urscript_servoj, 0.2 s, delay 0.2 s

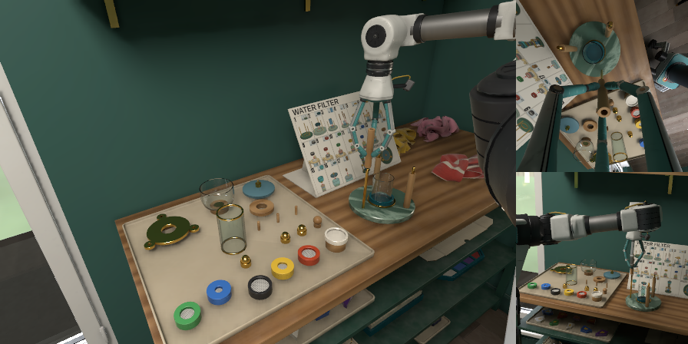R joints 73 127 -79 98 -80 84 68, 158 -675 204, 0 0 -100, 12 99 0, 12, tips 0 -11 199, 10 6 200, -12 7 200. Torso joints 389. Base. Camera 197 157 575, 28 -84 -47, -95 -29 -6
servoj([1.2683, 2.2199, -1.3853, 1.7110, -1.3965, 1.4683, 1.1924])
rq_move(238)
set_thumb([0.000, -0.011, 0.199])
set_index([0.010, 0.006, 0.200])
set_middle([-0.012, 0.007, 0.200])
set_torso([0.389])
set_base([0.000, 0.000, 0.0000])

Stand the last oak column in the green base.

servoj([1.2703, 2.2168, -1.4109, 1.7133, -1.4016, 1.4441, 1.1936])
rq_move(255)
set_thumb([-0.001, -0.004, 0.196])
set_index([-0.006, 0.000, 0.194])
set_middle([0.006, 0.000, 0.193])
